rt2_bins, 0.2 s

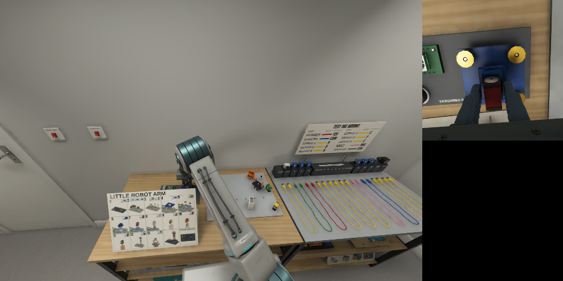R 607 217 108, 0 0 -100, -9 -100 0, 29. Base. Camera 12 140 857, 81 -10 -57, -12 -99 0

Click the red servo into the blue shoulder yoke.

0 128 128 128 128 128 128 176 128 128 128
